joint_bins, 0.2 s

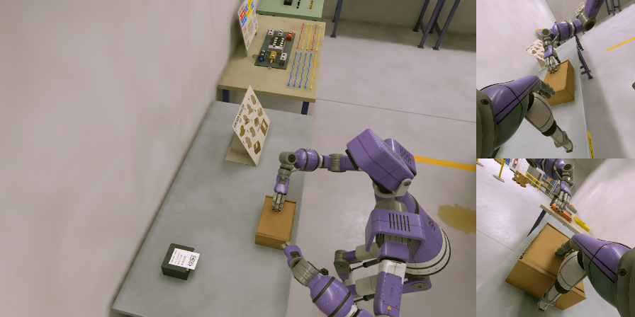R joints 65 34 -29 96 88 -81 -54, 493 -96 859, 2 23 -97, 5 97 23, 96, tips 16 -12 123, 20 98 126, 5 107 125, -13 107 121. L joints 25 73 4 122 105 -61 -42, 400 242 917, 7 -16 -98, -40 90 -18, 96, tips 15 12 123, 21 -105 124, 4 -105 125, -13 -106 121. Torso joints 385. Base. Camera 472 976 2202, 16 -69 -71, -97 -24 2

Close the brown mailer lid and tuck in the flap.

135 130 131 134 131 122 139 255 128 128 128 128 128 128 128 128 128 128 128 128 148 121 108 127 112 142 142 232 128 121 129 128 134 129 128 135 128 128 136 128 128 128 128 128
